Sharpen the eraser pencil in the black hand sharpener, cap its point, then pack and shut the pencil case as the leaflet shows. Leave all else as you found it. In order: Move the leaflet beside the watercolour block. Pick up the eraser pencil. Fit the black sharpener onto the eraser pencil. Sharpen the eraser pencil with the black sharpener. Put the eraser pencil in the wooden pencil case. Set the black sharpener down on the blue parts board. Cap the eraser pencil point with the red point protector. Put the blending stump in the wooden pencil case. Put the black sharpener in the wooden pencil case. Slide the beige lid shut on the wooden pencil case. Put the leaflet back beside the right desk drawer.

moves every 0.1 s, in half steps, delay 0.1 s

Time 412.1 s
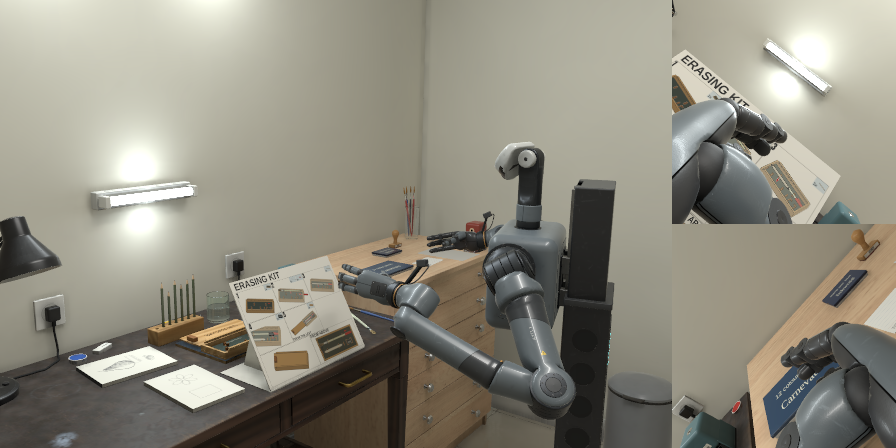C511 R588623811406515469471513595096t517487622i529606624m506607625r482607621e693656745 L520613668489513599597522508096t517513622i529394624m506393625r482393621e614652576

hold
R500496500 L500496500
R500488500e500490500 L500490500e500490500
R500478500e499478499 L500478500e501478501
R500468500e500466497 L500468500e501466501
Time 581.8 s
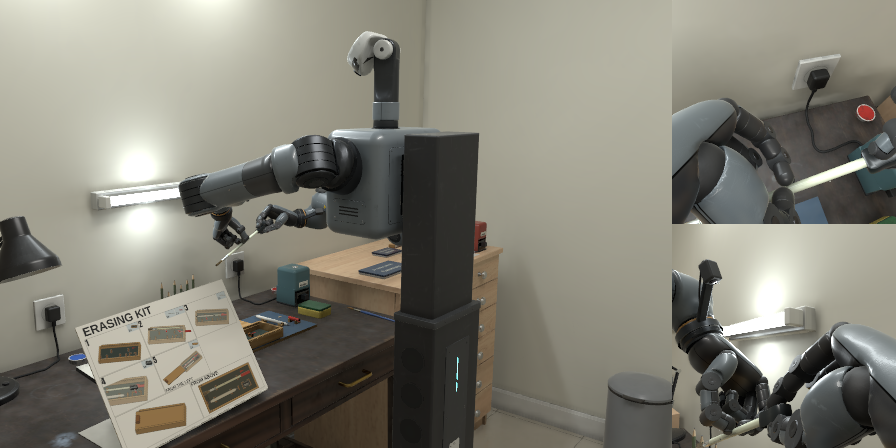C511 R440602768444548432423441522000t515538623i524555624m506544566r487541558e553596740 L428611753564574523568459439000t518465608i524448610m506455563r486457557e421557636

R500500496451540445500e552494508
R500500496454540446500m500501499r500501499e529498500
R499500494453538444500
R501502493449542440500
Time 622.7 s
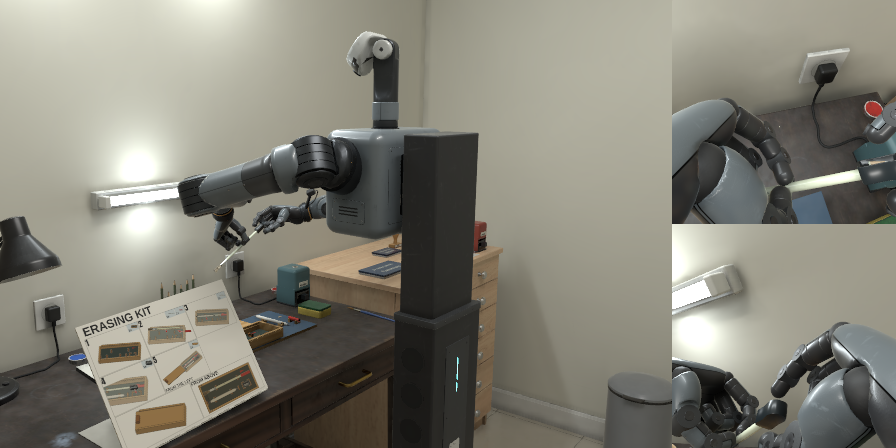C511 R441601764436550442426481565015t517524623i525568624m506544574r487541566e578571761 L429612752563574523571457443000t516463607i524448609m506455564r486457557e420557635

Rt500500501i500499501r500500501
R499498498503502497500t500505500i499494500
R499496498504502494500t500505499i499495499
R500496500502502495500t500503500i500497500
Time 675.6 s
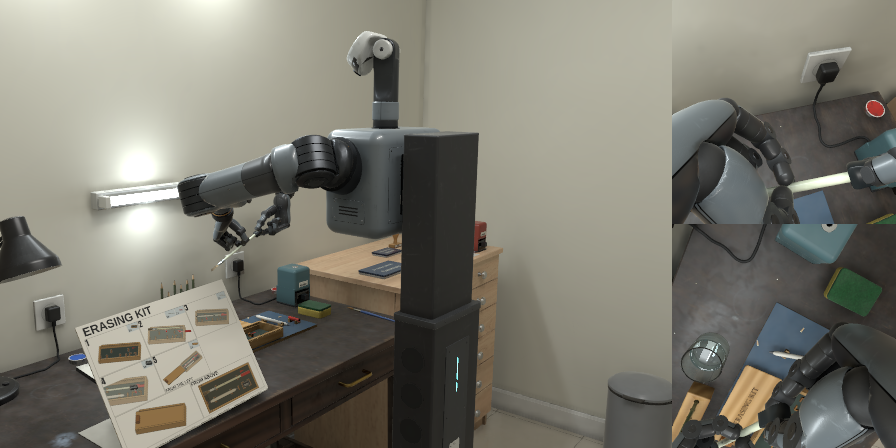C511 R441604762437546437542588523000t515533624i524552625m506545564r486543556e548568764 L428612751563574523571457444000t517463608i524449610m506455563r486457556e420557635

R502500499503498503500t500499500i500502500
R503500501503496503500t500499500i500503500
R503498501503496503500t501495500i501508500m500500502r500499502
R503498503504498505500t501489500i501515500m500499505r500498505
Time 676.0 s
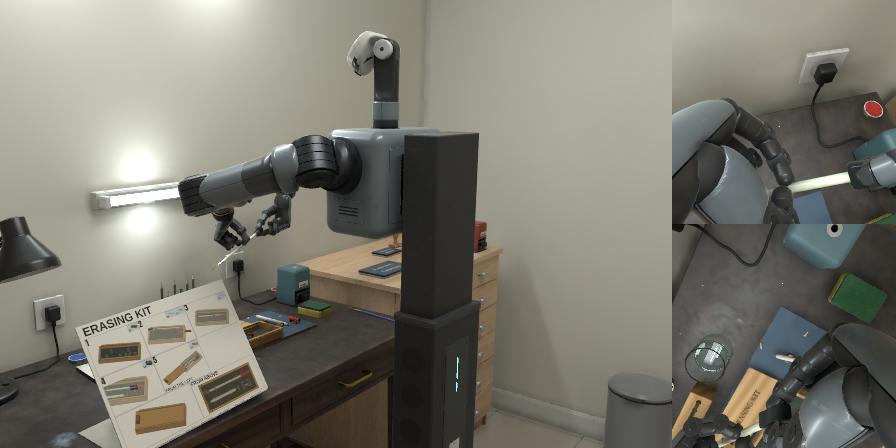C511 R441603762437546437539588526002t515531624i524555625m506545564r486543556e550568764 L429611752563574523571457443000t517463608i524449610m506455563r486457556e420557635

R502498504509496509500t502484499i502518500m500499507r500497506
R501496502524482524500t501489499i501514500m500499507r500498506
R501496502542470540500t501496500m500500505r500499505
R503498501556460556500r500500504
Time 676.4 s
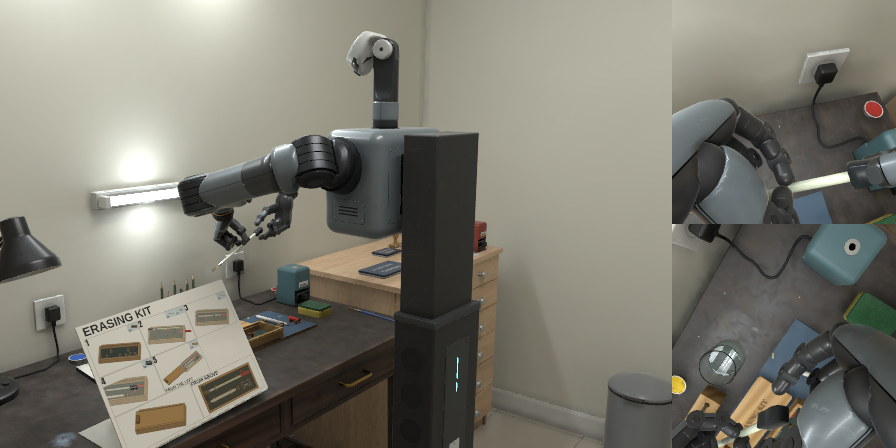C511 R441603763438546437524588541025t517516623i526574625m506543572r487540563e553569764 L429612752563574523570457443000t517463608i524449610m506455563r486457556e420557635

R503498501565454567500m500501502e582516488
R501500502569450570500t500501500
R501502502571450571500m500500501
R501502502569450572500
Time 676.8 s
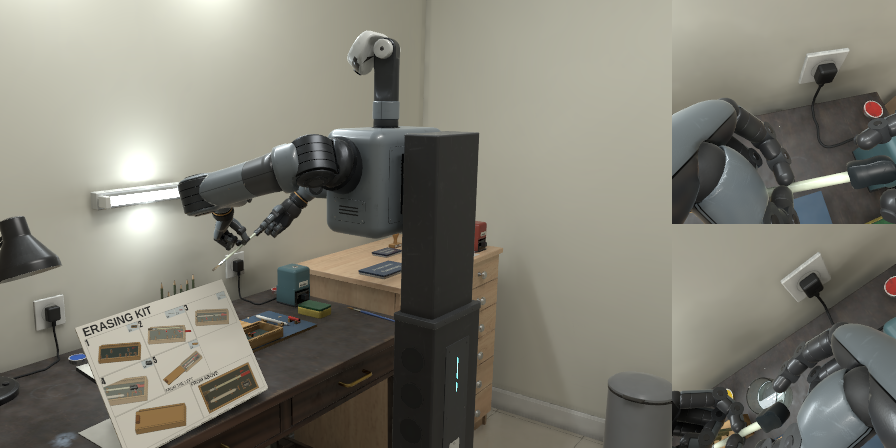C511 R441603763438547437464555576026t517517623i526575625m506544575r487540566e569572761 L429611752563574523571457443000t517463608i524449610m506455563r486457556e420556635

R500502500565452567500e536492497
R499502503549466550500
R500500504531480534500
R497500499522484525500
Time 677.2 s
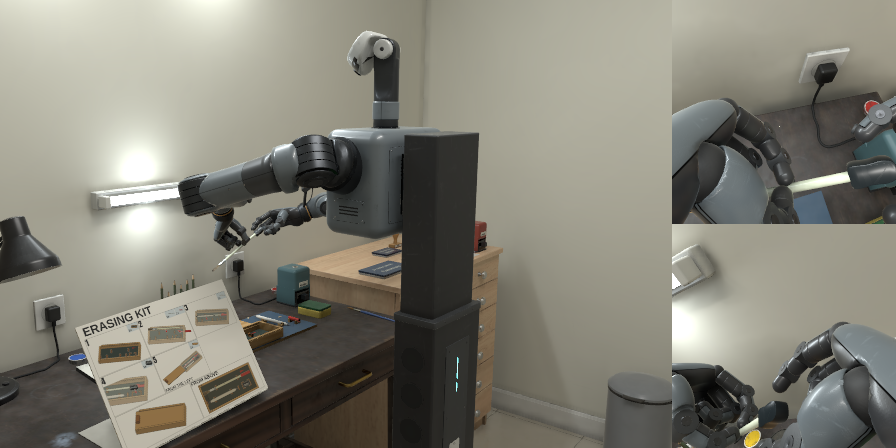C511 R441603763438547437428499570025t517517623i526575625m506544575r487540566e577571760 L429612752563574523571457443000t517463608i524449610m506455563r486457556e420556635

R496502500521484521500e468404547
R498500505521486521500e460406542
R503498507522486521500
R499500503535476535500
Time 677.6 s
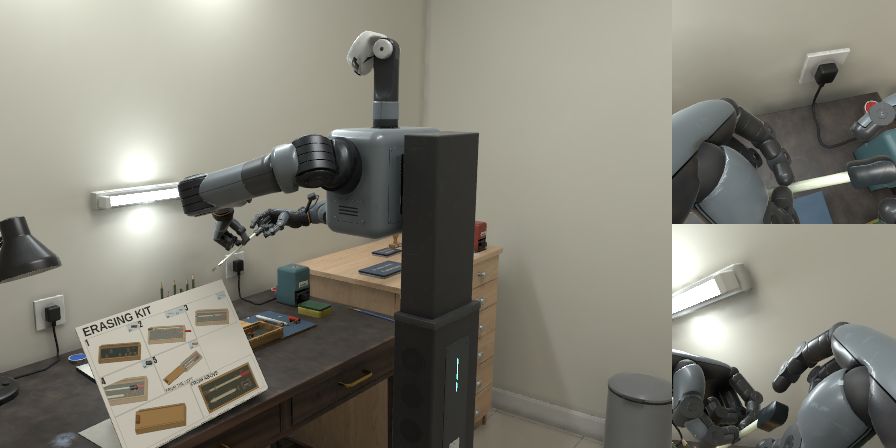C511 R441603764437547438423475559025t517517623i526575625m506544575r487540566e571555768 L429612752563574523571457443000t517463608i524449610m506455563r486457556e420556635

R498498501553460555500
R498498496564450566500
R497500497568448568500
R497500497563452564500t500501500
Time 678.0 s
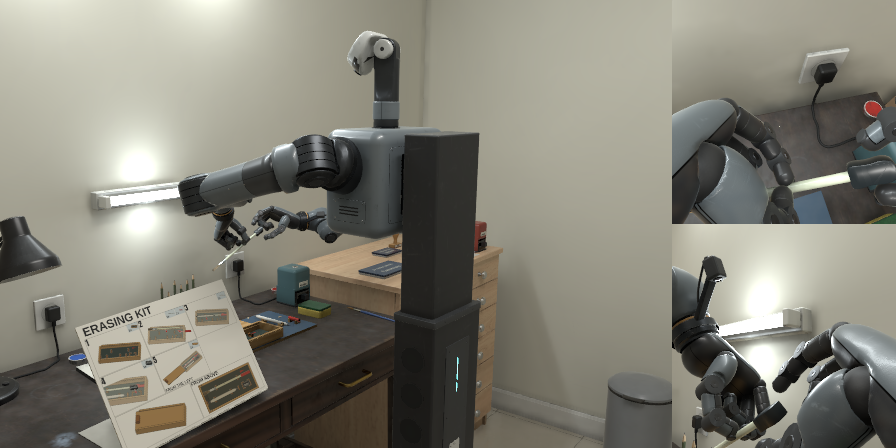C511 R441603764437547438432428515025t517517623i526575625m506544575r487540566e561555769 L429611752563574523571457443000t517463608i524449610m506455563r486457556e420556635

R496496495555458554500t500505500i500495500m500500499r500500499
R498494495536472536500t500502500i500498500m500501500r500500501
R498496496514488518500t500504500i500497500m500500499r500501500
R499500498t500509498i499492498m500500498r500500498
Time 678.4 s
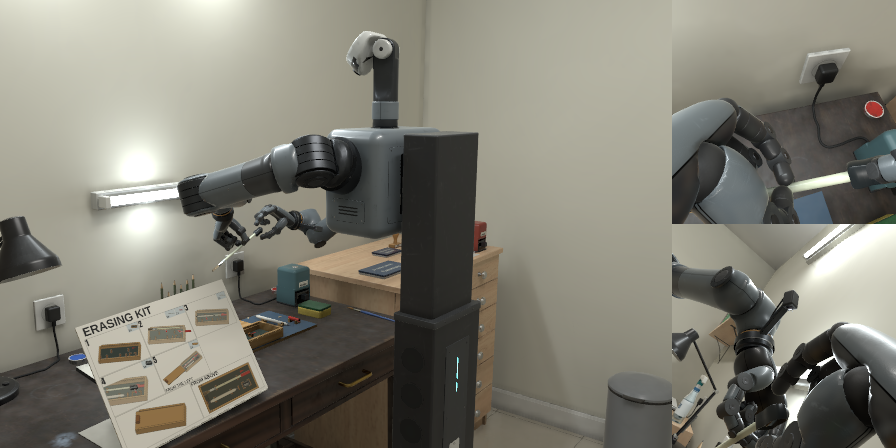C511 R440602764437547438461412473021t517520623i526572625m506544575r487540567e545561766 L429612752563574523571457443000t517463608i524449610m506455563r486457556e420556635

R500500500500500500500t500502500i500497500m500499500r500500499
Rt500498501i500502501m500500501r500500501
R499502498502500504500t500501501i500499501
R500504496505500511500t500504500i500496500r500500501
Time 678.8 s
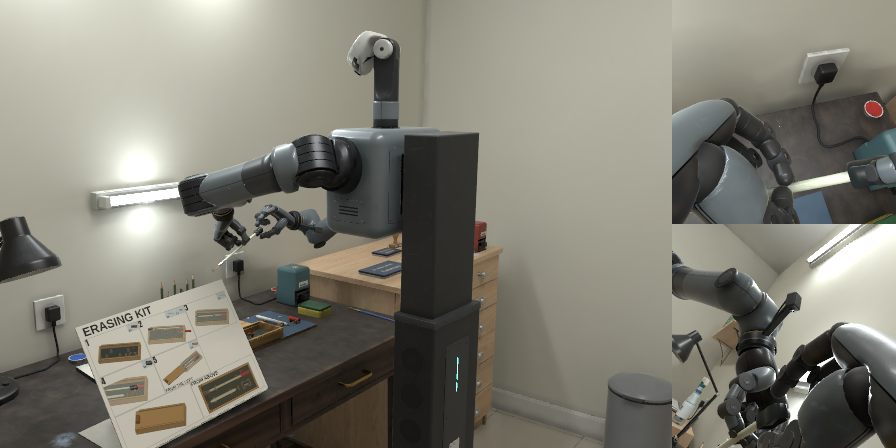C511 R440602764437546438463412472017t517523624i526570625m506544574r487540566e544562766 L429612752563574523571457443000t517463608i524449610m506455563r486457556e420556635

R502502495505502511500t500506500i500495500
Rt500505500i500495500
R502500499t500504500i500495500
Rt500504500i500495500
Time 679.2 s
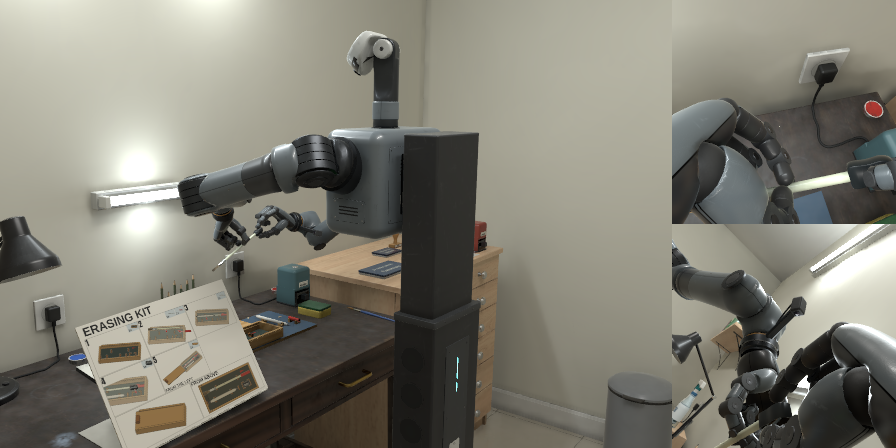C511 R440603763434544439467410470008t517529624i525564625m506544575r487540567e545563765 L429612752563574523571457443000t517463608i524449610m506455563r486457556e420556635

R500500500t500504500i500495500
Rt500504500i500495500
Rt500505500i500495500
Rt500501499i500498499
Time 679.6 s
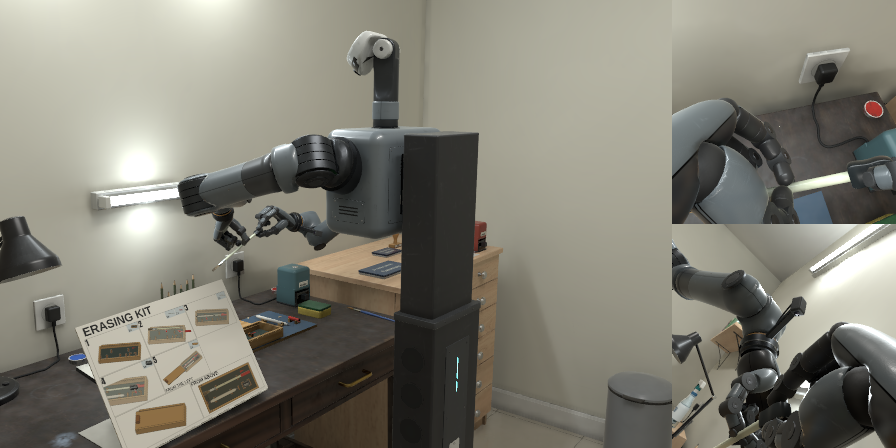C511 R440603763434544439467410470001t517533624i524558625m506544575r487540567e545563765 L429612752563574523571457443000t517463608i524449610m506455563r486457556e420556635

Rt500506498i499493497m500500499r500500499
Rt501511496i499488495m500500497r500500497
Rt502514495i499486494
Rm500500497r500500497
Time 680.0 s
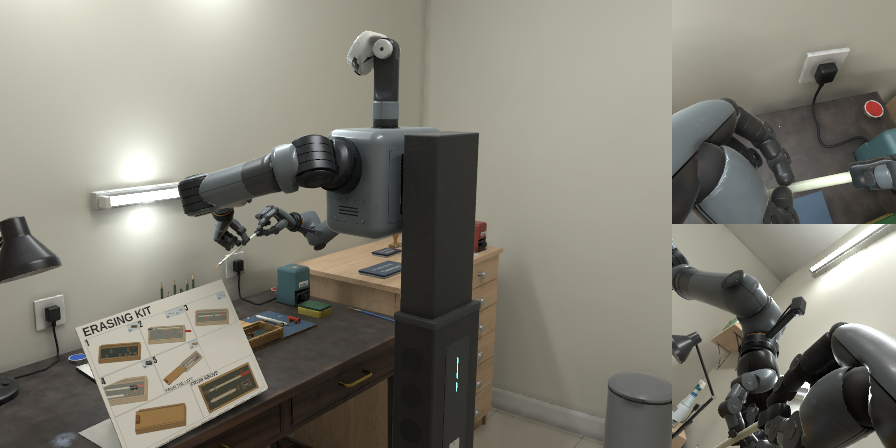C511 R440603763434544439467410470000t516537623i524555624m506544573r487540565e545563765 L429612752563574523571457443000t517463608i524449610m506455563r486457556e420556635

R498502496t503512496i499487494m500500497r500500497
R495506494497500499500m500500497r500500497
R493508494478514481500m500500497r500500497
R497510497451532454500e564488515
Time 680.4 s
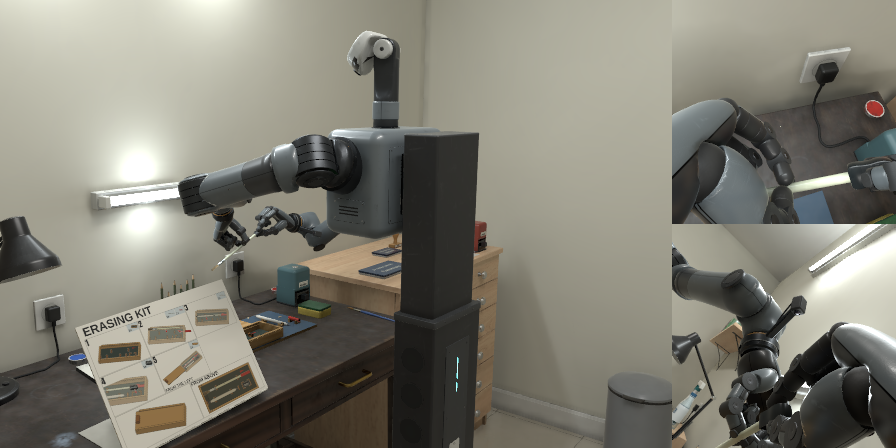C511 R439603763434544439465410473000t515537622i524555624m506544569r487541561e544564765 L428612751563574523571457444000t517463608i524449610m506455563r486457556e420556635

R504508498433544438500m500500497r500501497e588474520
R505504498429548433500
R505504496432544436500i499487495m500500497r500501498
R502504495440540444500
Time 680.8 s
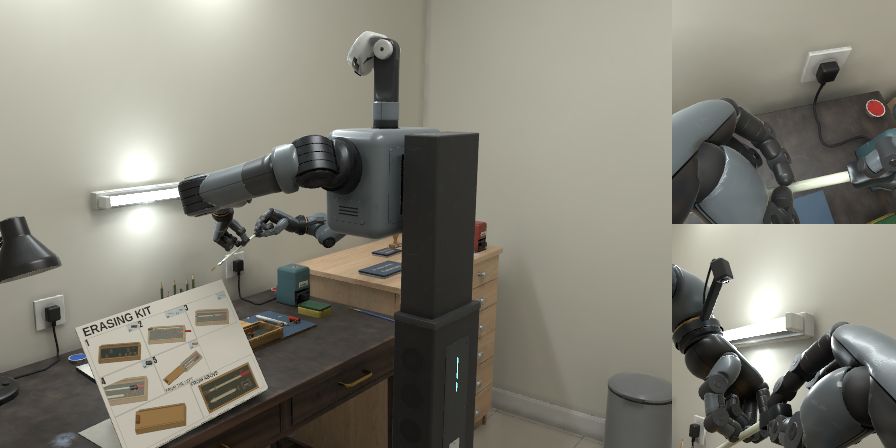C511 R440604763434543439430436530000t515538622i524555624m506544566r487541558e560559768 L429612751563574523571457444000t517463608i524449610m506455563r486457556e420557635

R498506496447536449500
R500506496460526459500t505511496m500501499r500501499
R499502487474514472500
R503502492480510480500
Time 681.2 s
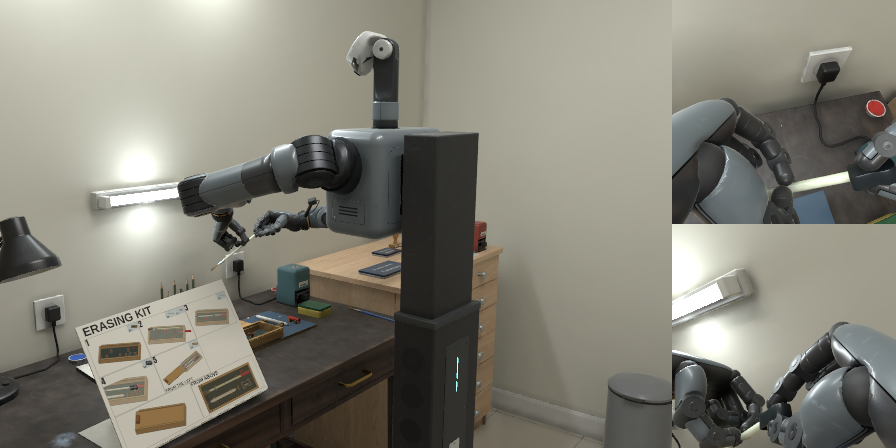C511 R440604762434544439426477563000t515538622i524555624m506545564r486542557e572561766 L428612751563574523571457444000t517463608i524449610m506455563r486457556e420557635

R508504503483512481500
R506506504483514481500
R502504499482514484500
R499504498482512484500
